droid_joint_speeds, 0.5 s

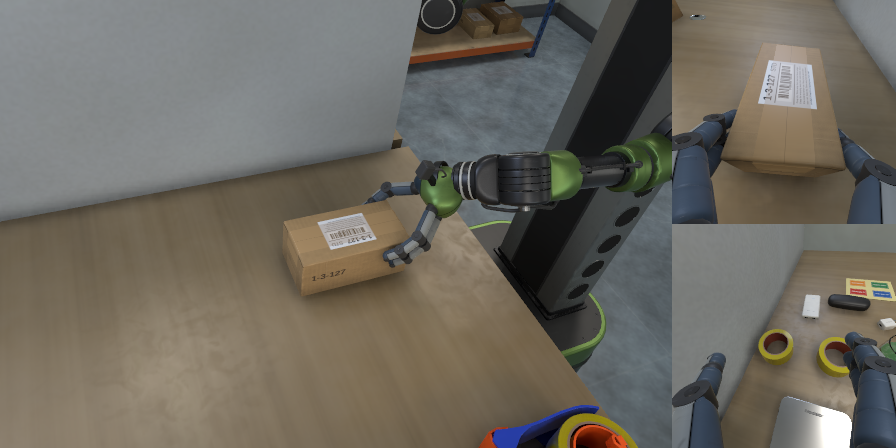R joints 24 20 103 68 -104 56, 662 -280 239, 77 28 -58, 34 -94 0, 126, tips 0 -75 146, 12 74 147, -12 74 147. L joints 0 -16 114 51 -56 56, 541 150 57, 82 0 -58, 0 -100 0, 93, tips 0 56 146, 12 -54 147, -12 -54 147. Torso joints 556. Camera 895 681 711, -32 -62 -72, -92 37 9

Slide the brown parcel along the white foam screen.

[0.00, 0.00, 0.00, 0.00, 0.00, 0.00, 0.00, 0.000, 0.000, 0.000, 0.000, 0.000, 0.000, 0.000, 0.000, 0.000, -0.20, 0.28, -0.23, -0.13, 0.10, 0.17, 0.38, 0.000, 0.000, 0.000, 0.000, 0.000, 0.000, 0.000, 0.000, 0.000, 0.000]
